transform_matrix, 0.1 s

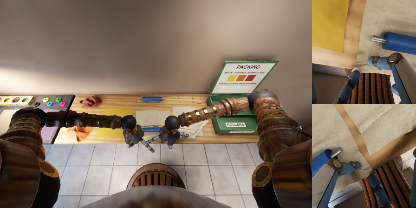R 372 -84 18, 1 0 -100, -99 -17 -1, 30, tips 0 -22 179, 144 0 159, 0 27 181, -146 0 157. L 371 141 18, 0 0 -100, 83 -56 0, 33, tips 0 26 179, 146 0 158, 0 -27 179, -146 0 158. Base. Head 0 56. Camera 107 0 872, 56 0 -83, 0 -100 0
right matrix: 0.172 -0.985 0.012 0.372 -0.985 -0.172 0.005 -0.084 -0.003 -0.013 -1.000 0.018; gripper: 0.030; thumb: 0.000 -0.022 0.179; index: 0.144 0.000 0.159; middle: 0.000 0.027 0.181; ring: -0.146 0.000 0.157
left matrix: 0.561 0.828 0.002 0.371 0.828 -0.561 -0.002 0.141 -0.001 0.002 -1.000 0.018; gripper: 0.033; thumb: 0.000 0.026 0.179; index: 0.146 0.000 0.158; middle: 0.000 -0.027 0.179; ring: -0.146 0.000 0.158
base: 0.000 0.000 0.000
head: -0.001 0.978

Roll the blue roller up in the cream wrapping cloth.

right matrix: 0.173 -0.985 0.003 0.369 -0.985 -0.173 0.002 -0.084 -0.001 -0.003 -1.000 0.015; gripper: 0.025; thumb: 0.000 -0.023 0.180; index: 0.147 0.000 0.157; middle: 0.000 0.022 0.179; ring: -0.147 0.000 0.157
left matrix: 0.561 0.828 -0.003 0.370 0.828 -0.561 -0.001 0.142 -0.002 -0.002 -1.000 0.015; gripper: 0.037; thumb: 0.000 0.027 0.179; middle: 0.000 -0.030 0.180; ring: -0.146 0.000 0.157
